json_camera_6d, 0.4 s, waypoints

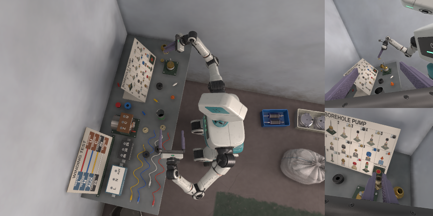R 26 -443 1897, -70 18 69, 3 -96 28, 17. L 58 152 1578, 0 -94 35, 99 6 16, 128. Base. Camera 1912, -4 -28 -96
{"right": {"position": [0.026, -0.443, 1.897], "rotation": [-0.715, -0.216, -0.665, 0.031, -0.960, 0.279], "gripper": 0.017}, "left": {"position": [0.058, 0.152, 1.578], "rotation": [0.172, -0.342, -0.924, 0.985, 0.060, 0.162], "gripper": 0.128}, "base": [0.000, 0.000, 0.000]}

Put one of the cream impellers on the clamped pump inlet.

{"right": {"position": [0.058, -0.392, 1.890], "rotation": [-0.714, -0.216, -0.666, 0.031, -0.960, 0.279], "gripper": 0.012}, "left": {"position": [0.058, 0.152, 1.578], "rotation": [0.172, -0.342, -0.924, 0.985, 0.060, 0.162], "gripper": 0.128}, "base": [0.000, 0.000, 0.000]}
